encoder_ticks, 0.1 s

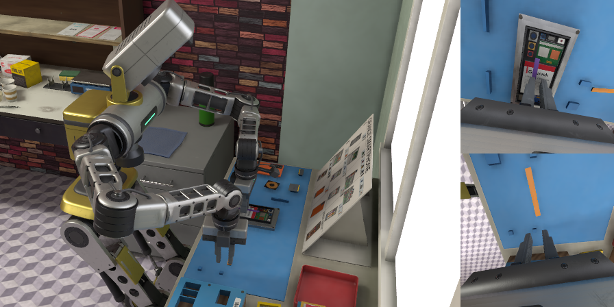R joints 101 56 -111 112 -88 76 -43, 409 -242 54, 0 0 -100, 99 13 0, 21. L joints 75 17 -83 98 76 -94 79, 403 11 34, 0 0 -100, 0 -100 0, 11. Torso joints 351. Base. Camera 658 -1200 994, -21 82 -53, 97 26 2
3200,2686,780,3318,1044,2918,1556,21,2898,2240,1101,3158,2911,978,2951,11,351,0,0,2048

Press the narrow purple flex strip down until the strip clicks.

3200,2685,780,3318,1044,2918,1556,21,2891,2236,1095,3152,2902,985,2950,11,351,0,0,2048
